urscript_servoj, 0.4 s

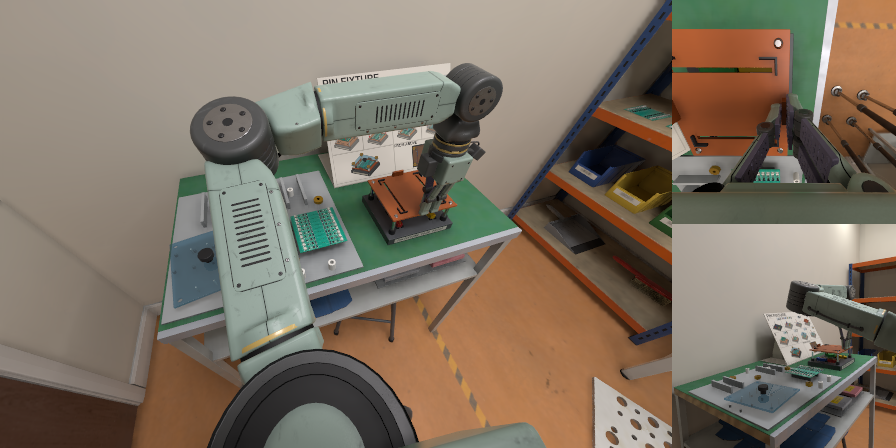R joints -15 110 83 102 69 92 -5, 604 -304 102, 0 0 -100, -99 -11 0, 5. Torso joints 556. Base. Camera 233 -15 504, 66 -13 -74, -19 -98 0
servoj([-0.2666, 1.9164, 1.4488, 1.7790, 1.2070, 1.6080, -0.0853])
rq_move(243)
set_torso([0.556])
set_base([0.000, 0.000, 0.0000])

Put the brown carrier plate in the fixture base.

servoj([-0.2670, 1.9039, 1.4666, 1.7919, 1.2231, 1.5900, -0.0993])
rq_move(255)
